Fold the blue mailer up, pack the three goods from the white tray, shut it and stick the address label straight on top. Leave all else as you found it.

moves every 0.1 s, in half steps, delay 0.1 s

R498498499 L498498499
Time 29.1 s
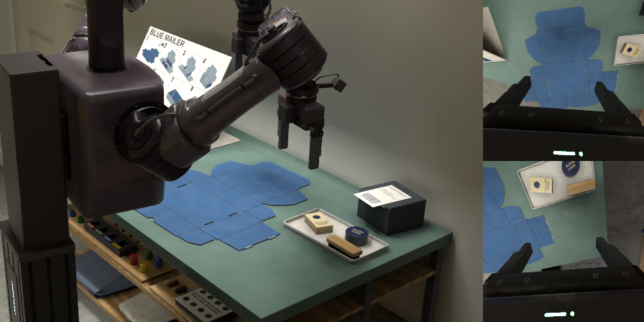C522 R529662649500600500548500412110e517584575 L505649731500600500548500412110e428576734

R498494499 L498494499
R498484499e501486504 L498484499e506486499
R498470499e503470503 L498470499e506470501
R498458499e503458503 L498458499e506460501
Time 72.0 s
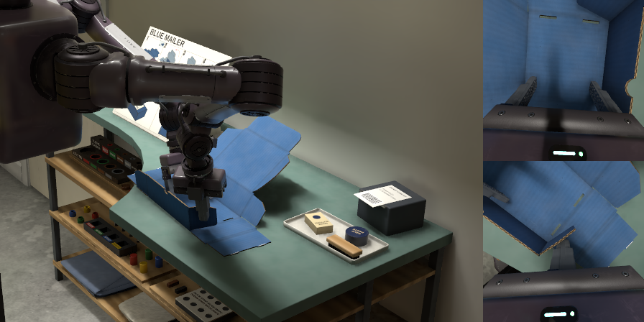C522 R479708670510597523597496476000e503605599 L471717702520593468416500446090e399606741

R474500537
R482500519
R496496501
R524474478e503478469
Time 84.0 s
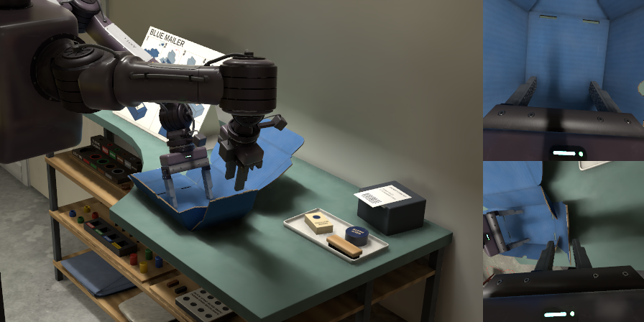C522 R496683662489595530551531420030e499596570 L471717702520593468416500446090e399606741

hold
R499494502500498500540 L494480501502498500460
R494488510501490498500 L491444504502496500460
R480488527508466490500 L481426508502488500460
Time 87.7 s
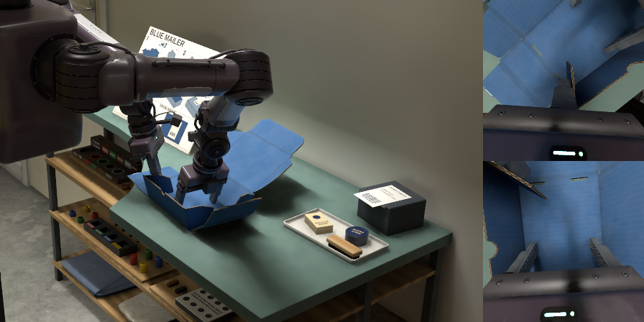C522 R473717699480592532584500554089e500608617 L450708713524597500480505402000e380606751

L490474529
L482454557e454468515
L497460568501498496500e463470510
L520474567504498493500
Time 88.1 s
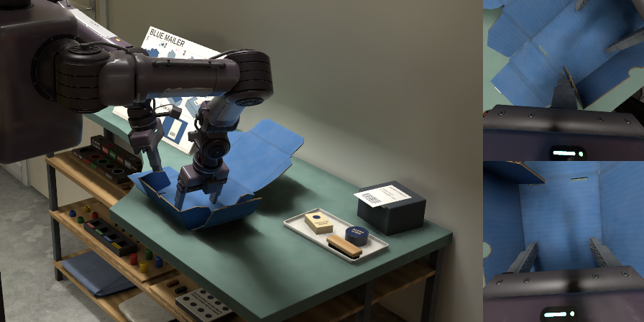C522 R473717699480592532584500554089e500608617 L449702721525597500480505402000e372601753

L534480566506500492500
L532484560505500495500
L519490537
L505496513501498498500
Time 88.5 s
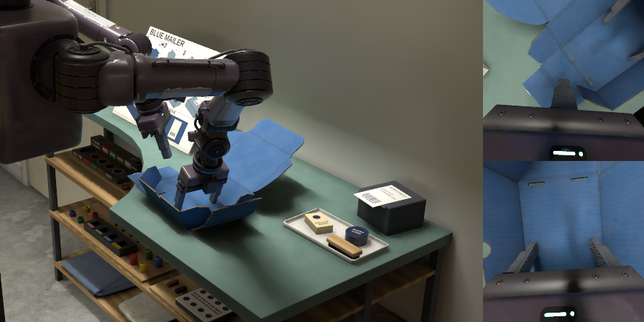C522 R473717699480592532584500554089e500608617 L455698734530595503481509402000e371600753

L500498500
hold
L505500503
L525506521501500498500
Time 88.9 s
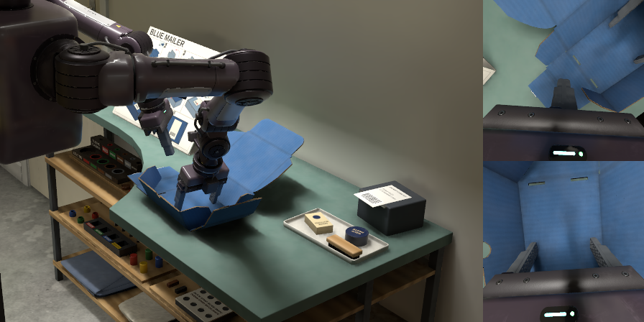C522 R473717699480592532584500554089e500608617 L455698734530595504482510402000e371600753

L546510539504500493500
L554512547504500493500e531508493
L556512549504498493500e539510493
L558512548506498492500e539512491
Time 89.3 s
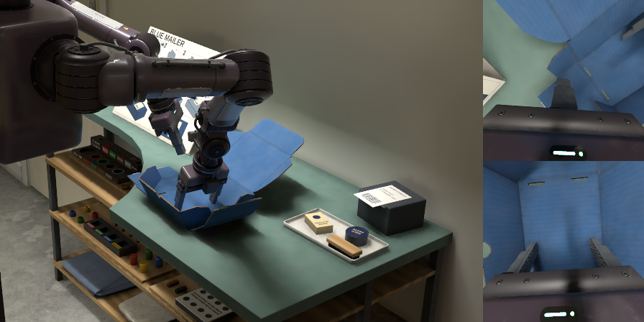C522 R473717699480592532584500554089e500608617 L467700744535593507483513402000e377602752

L555516545504498493500e537514490
L544536531503500495500
L531552511
L501536487500500500500
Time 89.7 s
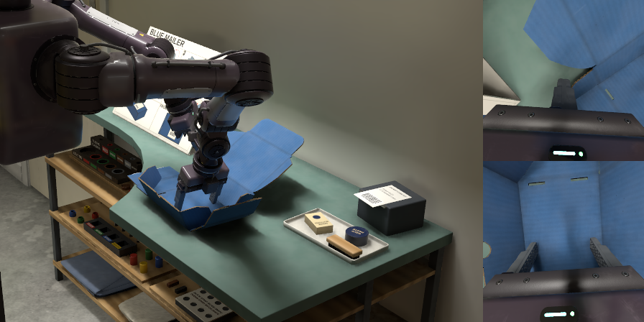C522 R473717699480592532584500554089e500608617 L477706750538592509484516403000e385607749

L470508470499500502500
L457494463499500502500
L452500454497500505500e481494506
L456510442494502508500e494498501
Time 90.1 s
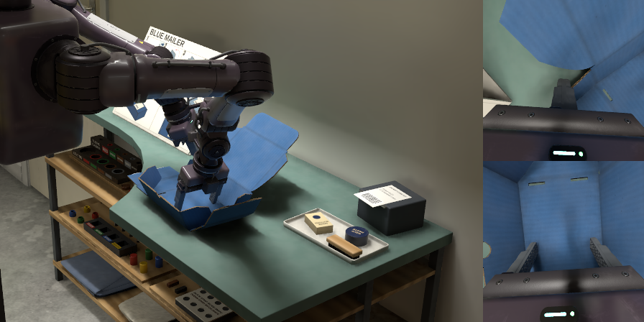C522 R473717699480592532584500554089e500608617 L472707746538592509484516403000e380606751

L472510433492502510500e506500499
L491504432493502512500e525500492
L507502435491502514500
L518502445491502512500
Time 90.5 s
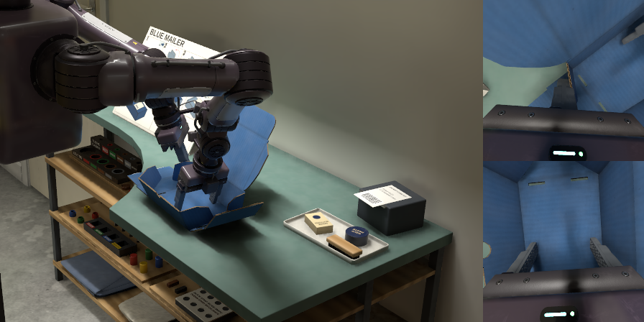C522 R473717699480592532584500554089e500608617 L466708732530595504482510402000e385606749

L523500458494502510500
L515498478497502505500
L503494495
L476476522
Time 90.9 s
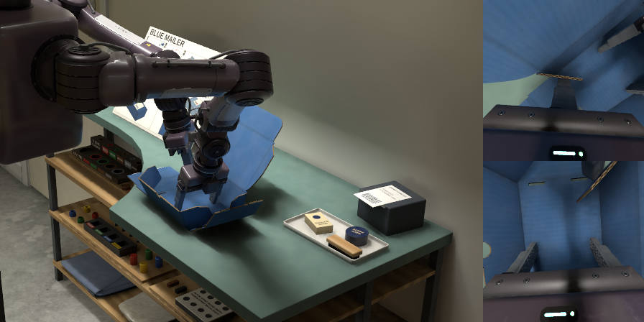C522 R473717699479592532584500554089e500608617 L470708725525597500480505402000e390606746

L454456539498496500540
L443462538495482503540
L440484526489466507540e451488518
L443494519487458507540
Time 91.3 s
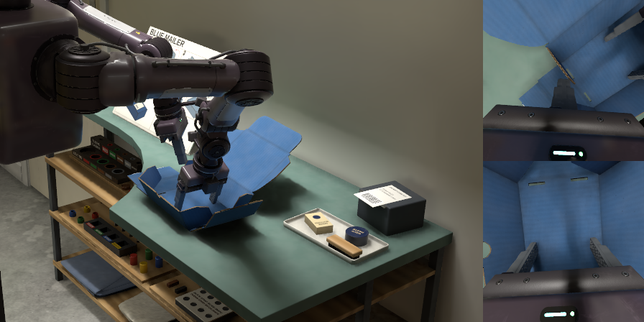C522 R473717699480592532584500554089e500608617 L460701731523597499489502401000e378603751

L445498521490454509540
L447518539488450511529
L454538558489448513500
L458550567487446515500
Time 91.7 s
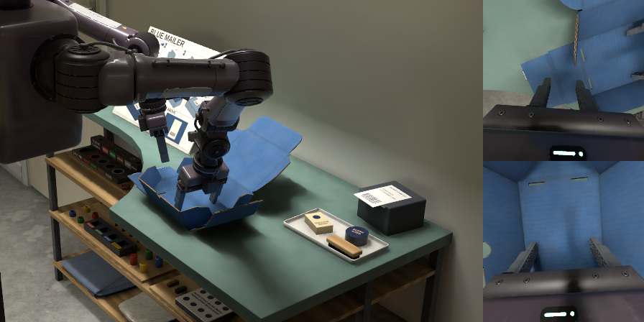C522 R473717699480592532584500554089e500608617 L449703739517599498526494404049e370605753

L463546562489450515500
L476528538494468510500
hold
Le510494500
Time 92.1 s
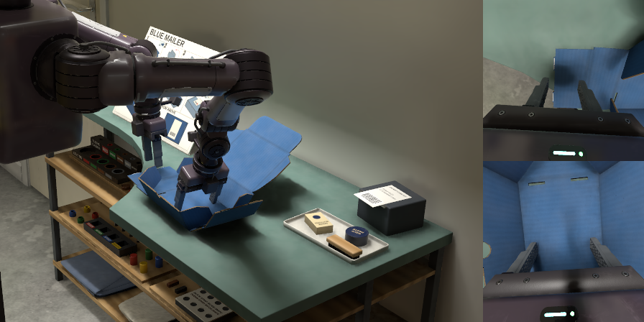C522 R473717699480592532584500554089e500608617 L443711750509599495554491416049e370609753

hold
hold
L506520490500500500518
L512538483
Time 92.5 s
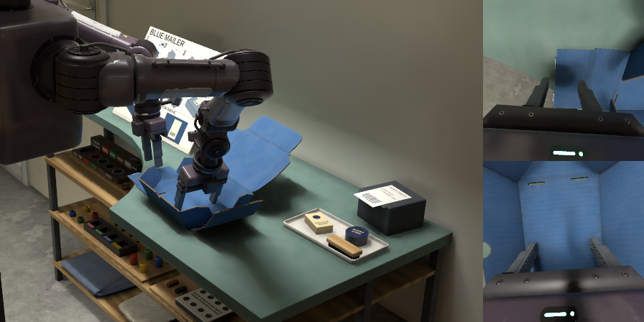C522 R473717699480592532584500554089e500608617 L443713749509599496554491416049e371609753

L513532485
L510516490
L507506488500502500500
L507502486
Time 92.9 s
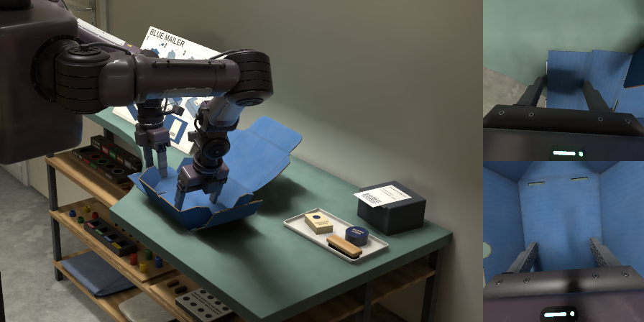C522 R473717699480592532584500554089e500608617 L445717746509600496554492416068e375612752

L509502486
L507500488
L507494488
L507488488
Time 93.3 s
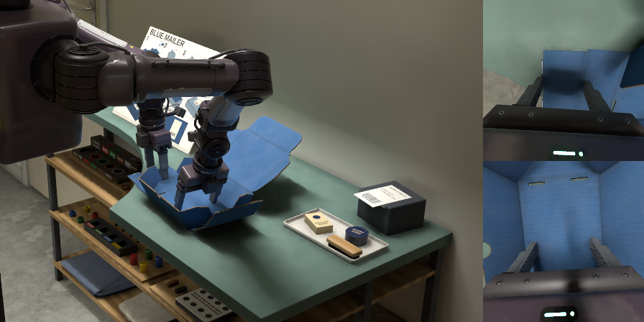C522 R473717699480593532584500554089e500608617 L446717745508600497553493416069e376612752

L507478488
L509470486
L512466481
L515466476
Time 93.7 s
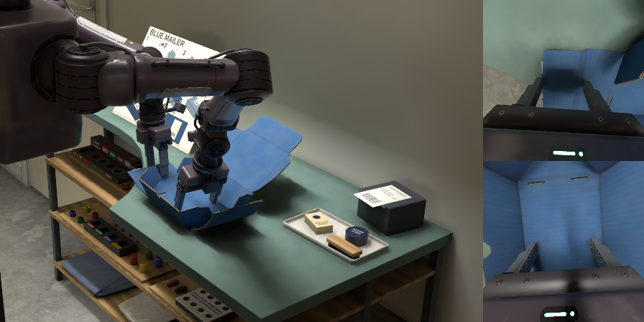C522 R473717699480593532584500554089e500608617 L446712745508600497553493416069e375609752

L518466471
L521470468
L521478468e516486496
L518486473e514490497
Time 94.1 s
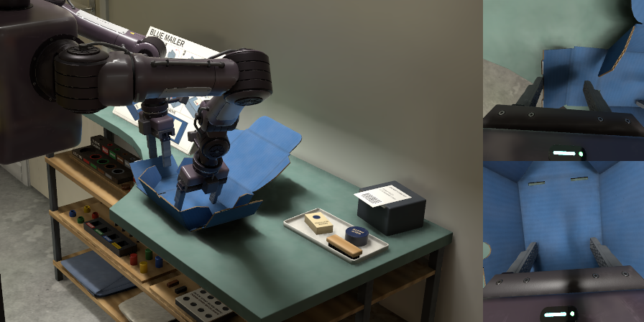C522 R473717699480593532584500554089e500608617 L449705741508600497553494416069e377606752

L501496498
L485510524
L473534541
L471550544
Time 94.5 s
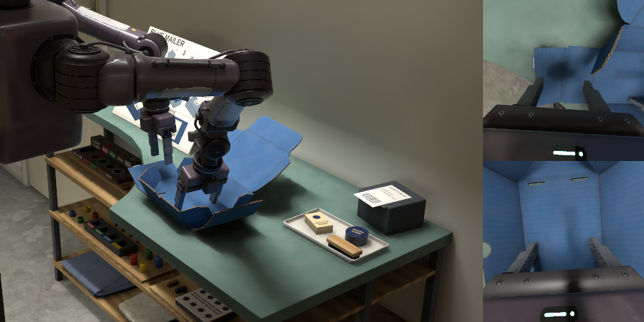C522 R473717699479592532584500554089e500608617 L448706743508600496553492415067e374607752

L480536527
L494512508
hold
hold
